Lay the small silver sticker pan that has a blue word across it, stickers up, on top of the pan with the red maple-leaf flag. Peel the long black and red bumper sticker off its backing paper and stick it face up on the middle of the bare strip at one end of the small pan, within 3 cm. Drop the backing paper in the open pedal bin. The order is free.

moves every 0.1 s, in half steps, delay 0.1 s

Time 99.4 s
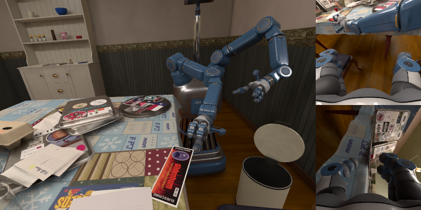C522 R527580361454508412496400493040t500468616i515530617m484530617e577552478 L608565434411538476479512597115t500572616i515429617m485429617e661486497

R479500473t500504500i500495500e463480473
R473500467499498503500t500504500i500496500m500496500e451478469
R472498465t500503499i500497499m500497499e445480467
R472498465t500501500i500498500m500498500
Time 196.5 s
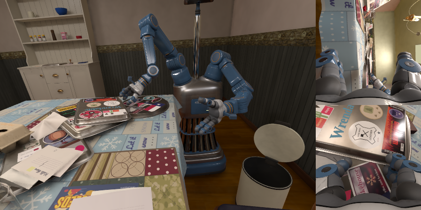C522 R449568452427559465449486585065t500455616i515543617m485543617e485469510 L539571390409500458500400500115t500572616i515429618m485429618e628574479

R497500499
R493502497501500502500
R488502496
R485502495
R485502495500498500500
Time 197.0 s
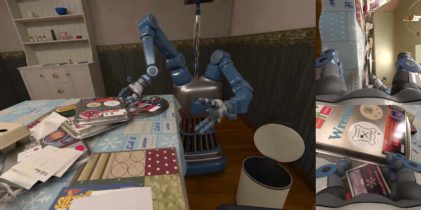C522 R447568451427559466449486585065t500455616i515543617m485543617e485470510 L539571390409500458500400500115t500572616i515429618m485429618e628574479

R485500495500496500500
R485498495500494500500
R484496496500494500500
R484498496500494500500
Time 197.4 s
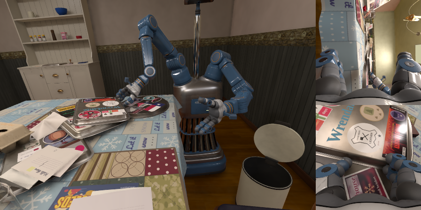C522 R444569450427559464447485583065t500455616i515543617m485543617e484471510 L539570390409500458500400500115t500572616i515429618m485429618e628574479

R485498495500494500500
R488498496
R492498498
R496500498500498500500
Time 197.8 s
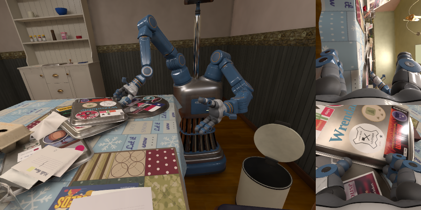C522 R441568449429559461444485581066t500455616i515543617m484543617e483471511 L539570390409500458500400500115t500572616i515429618m485429618e628574479

hold
hold
R508492509496502498500m501501500
R512486521491504493500
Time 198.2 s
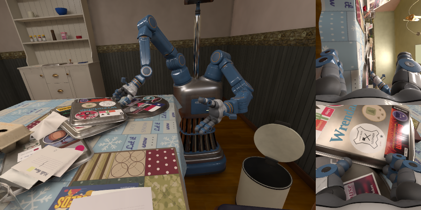C522 R440568449429559461443485581066t500455616i515543617m484543617e483471511 L539570390409500458500400500115t500572616i515429618m485429618e628574479

R499486533486508488500
R480488545481514484500m499500500
R470490548477516481500
R470490548476514479500
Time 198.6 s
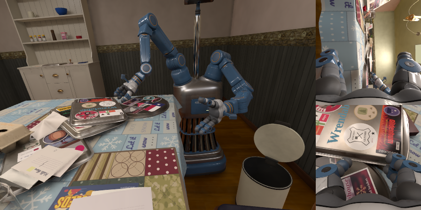C522 R440566456432560459448499585066t500455616i515543617m485544617e484467518 L539570390409500458500400500115t500572616i515429618m485429618e628574479

R469490549478514478500
R468490547479516480500
R467490546477516481500m501500500
R465490542477514481500
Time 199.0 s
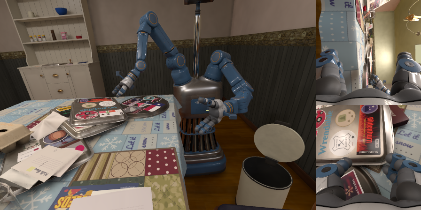C522 R433563466436563456460522589066t500455616i515543617m484544617e485463527 L539570390409500458500400500115t500572616i515429618m485429618e628574479

R457496533479514480500
R449500519480514482500
R442504509481514484500
R438506502482512485500
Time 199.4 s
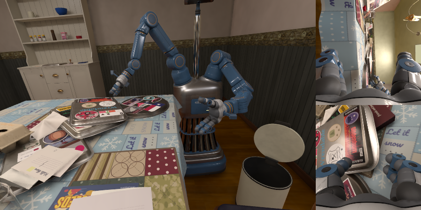C522 R423562473440564452474541587066t500455616i515543617m485544617e484463531 L539570390409500458500400500115t500572616i515429618m485429618e628574479

R440508489486508488500
R444508480490506492500
R457506479495504496500
R474504483496502498500
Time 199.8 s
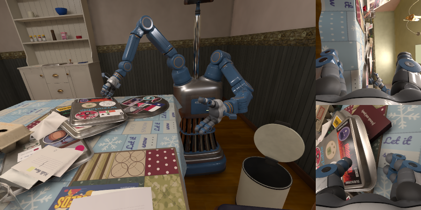C522 R410564472443565449485552584066t500455616i515543617m485544617e477468531 L539570390409500458500400500115t500572616i515429618m485429618e628574479

R488502491
R496500498
hold
hold
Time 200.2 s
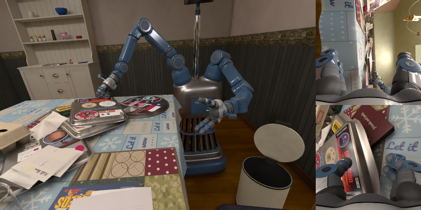C522 R406565469443564449486554583066t500455616i515543617m485544617e474471530 L539570390409500458500400500115t500572616i515429618m485429618e628574479

R502500499
R504500495
R504500491
R504500488
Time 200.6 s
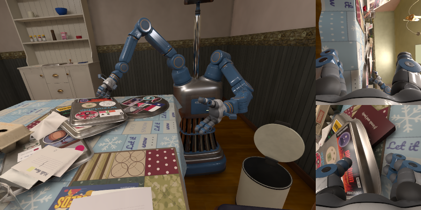C522 R406565469443564449486554583066t500455616i515543617m485544617e474471530 L539570390409500458500400500115t500572616i515429618m485429618e628574479

R505498490
R504494491
R499494491
R496494489
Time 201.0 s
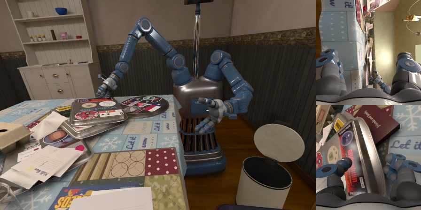C522 R407565466443564449486554583066t500455616i515543617m485545617e475471529 L539570390409500458500400500115t500572616i515429618m485429618e628574479

R494496490m499498500
R492496491
R490496492m500499500
R490498492
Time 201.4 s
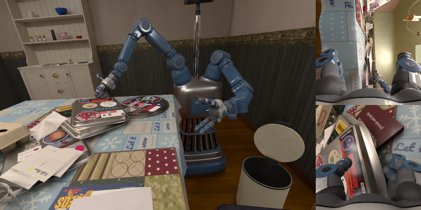C522 R406564464443564449486554583066t500455616i515543617m485544617e474471527 L539570390409500458500400500115t500572616i515429618m485429618e628574479

R490498492
R490496492
R493498492
R495498496
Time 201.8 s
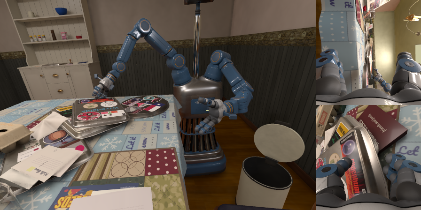C522 R403563462443564449486554583066t500455616i515543617m485544617e474472527 L539570390409500458500400500115t500572616i515429618m485429618e628574479

hold
hold
hold
R504498514501500502500
R509496527502498503500
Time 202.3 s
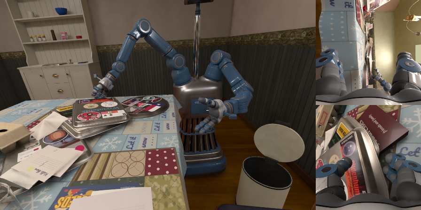C522 R403563461443564449486554583066t500455616i515543617m485544617e473473526 L539570390409500458500400500115t500572616i515429618m485429618e628574479

R527496533504498502500
R546498533505498504500
R557498529506496506500
R557498524508496505500
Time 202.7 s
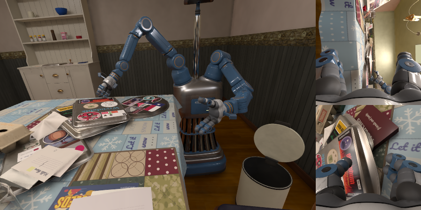C522 R409562468442564450483551584066t500455616i515543617m485544617e477468529 L539570390409500458500400500115t500572616i515429618m485429618e628574479

R559498516511494507500
R562498507513490511500
R563498500515488514500
R560500495516490516500
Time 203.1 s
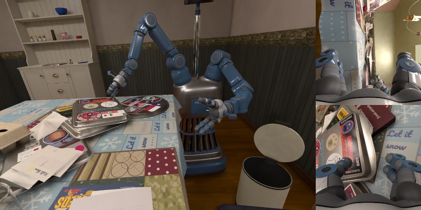C522 R423562471441564452476543587066t500455616i515543617m485544617e484463530 L539571390409500458500400500115t500572616i515429618m485429618e628574479

R552504485518490515500
R543508474521486515500
R534512463523486519500
R530514456521486520500
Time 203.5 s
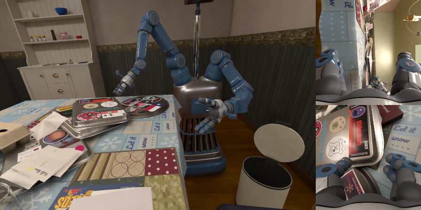C522 R434563468437564455463527589066t500455616i515543617m485544617e487462528 L539570390409500458500400500115t500572616i515429618m485429618e628574479

R526514454521484520500
R524514455523484519500
R526512454524486521500
R527512456521486520500
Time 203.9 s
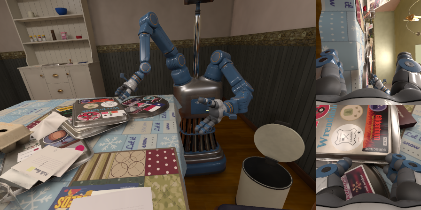C522 R440566458433561459451505587066t500455616i515543617m485544617e485466518 L539570390409500458500400500115t500572616i515429618m485429618e628574479

R522510466516488516500
R513506478511492510500
R502502487505496504500
R494500494503498501500
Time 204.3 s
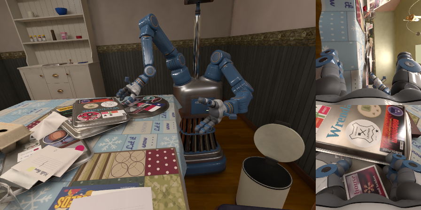C522 R445568450429559461444487582066t500455616i515543617m485544617e485469510 L539571390409500458500400500115t500572616i515429618m485429618e628574479

R489500497500498500500
R484500496500498500500
R483500494500496500500
R484498496
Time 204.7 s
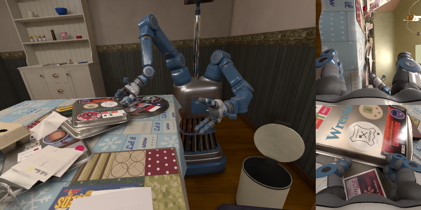C522 R443569449429559460443486581066t500455616i515543617m485544617e485470510 L539570390409500458500400500115t500572616i515429618m485429618e628574479

R484498496500498500500
R483498494500496500500
R483498494e490504506
R484500496
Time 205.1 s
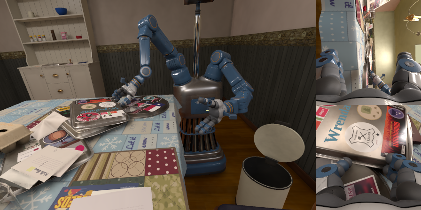C522 R439568448430559459441486579066t500455616i515543617m485544617e484471510 L539571390409500458500400500115t500572616i515429618m485429618e628574479

R486500497500498500500
R492498498
R496498500
hold
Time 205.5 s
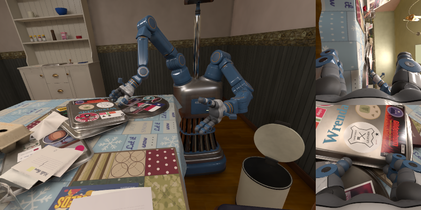C522 R436568447431559458440486578066t500455616i515543617m485544617e483471511 L539571390409500458500400500115t500572616i515429618m485429618e628574479

hold
hold
R504490502500498500500
R509478504
R507464503500492500500
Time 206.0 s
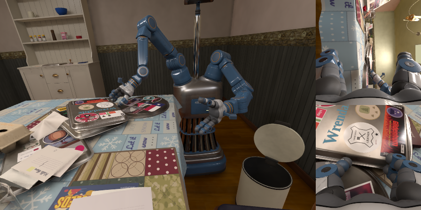C522 R436568447431559458440486578066t500455616i515543617m485544617e483471512 L539571390409500458500400500115t500572616i515429618m485429618e628574479

R498456501499486503500
R486462499499480503500
R477474497501474502500
R468482498502472503500
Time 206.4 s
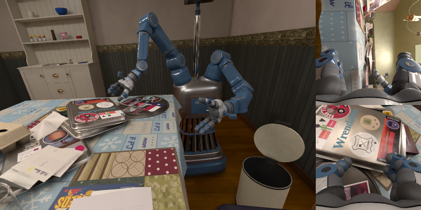C522 R436559447435558450432485572066t500455616i515543617m485544617e485466518 L539570390409500458500400500115t500572616i515429618m485429618e628574479

R465486500502470503500
R465490500502468503500
R464492498502468503500
R464492498502468503500
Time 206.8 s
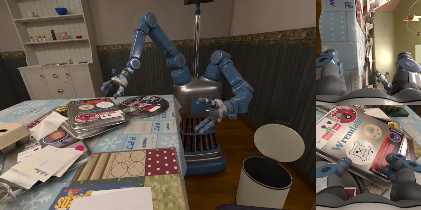C522 R428556447446557438418482554066t500455616i515543617m485544617e483466523 L539570390409500458500400500115t500572616i515429618m485429618e628574479

R466492497500468504500
R468492498500470504500
R471494499502472503500e451534550
R480500498503474501500e444544562
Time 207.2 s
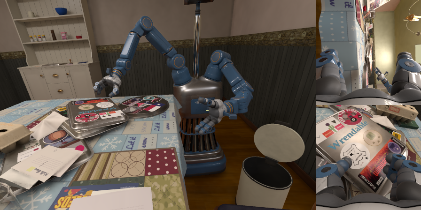C522 R421555446461557428408479533066t500455616i515543617m485544617e475470530 L539570390409500458500400500115t500572616i515429618m485429618e628574479

R481498500501478502500e444550566
R472488500499486505500e464538545
R472486500497488507500e494508501
R480490498499482503500e508492467
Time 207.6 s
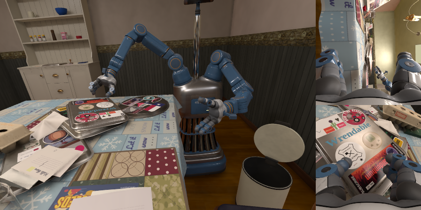C522 R415554446471557423405477519066t500455616i515543617m485544617e465479542 L539570390409500458500400500115t500572616i515429618m485429618e628574479

R475490497501474502500
R467498499504470502500
R465508496504470502500
R469514491502474503500
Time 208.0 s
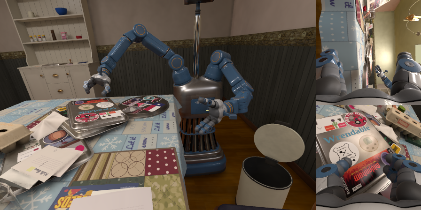C522 R409552446484557419403474501066t500455616i515543617m485544617e465480535 L539570390409500458500400500115t500572616i515429618m485429618e628574479

R476516491502482503500
R485512495501490502500
R493504497
hold
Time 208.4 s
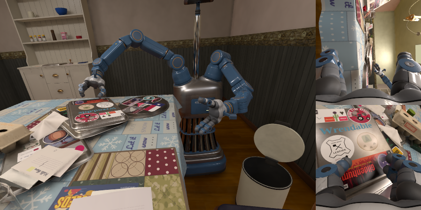C522 R403555444495558419405473486066t500455616i515543617m485544617e460488531 L539571390409500458500400500115t500572616i515429618m485429618e628574479

hold
R501502502
R498506501
R497512499
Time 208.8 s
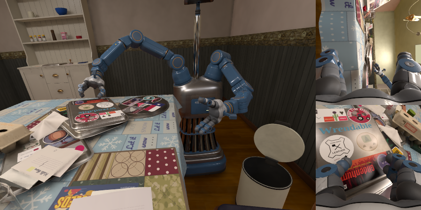C522 R403555444495558419405473486066t500455616i515543617m485544617e460488531 L539570390409500458500400500115t500572616i515429618m485429618e628574479

R497514499
R496514500
R496514500
R497512499
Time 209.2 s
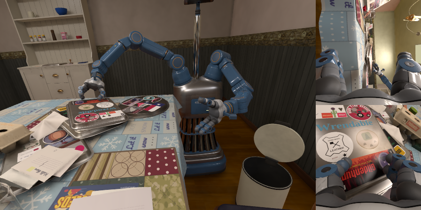C522 R402559444495558419405473486066t500455616i515543617m485544617e458490530 L539571390409500458500400500115t500572616i515429618m485429618e628574479

R498508501
R498510501
hold
hold
R498508501502500499500
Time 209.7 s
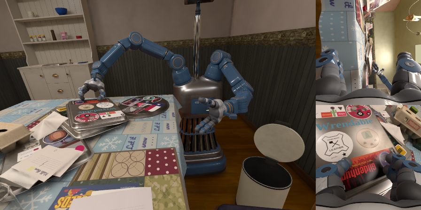C522 R402559444496558418405473486066t500455616i515543617m485544617e458491530 L539570390409500458500400500115t500572616i515429618m485429618e628574479

hold
R497508499502500499500
R498506501m499500500
R498502501
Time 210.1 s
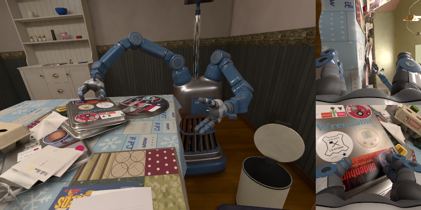C522 R402559444496558419404475486066t500455616i515543617m486544617e458491529 L539570390409500458500400500115t500572616i515429618m485429618e628574479

R497494499m498500500
R497486499t500499500
R499480498m499500500
R495484496
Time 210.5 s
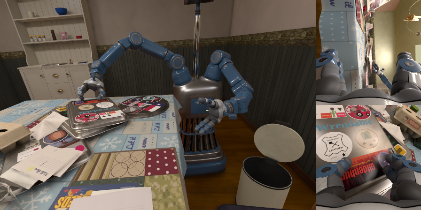C522 R402558444496559419404475486066t500455616i515543617m484544617e458491529 L539571390409500458500400500115t500572616i515429618m485429618e628574479

R486490492502500499500m501500500
R482494490
R481496488
R480496491501500497500
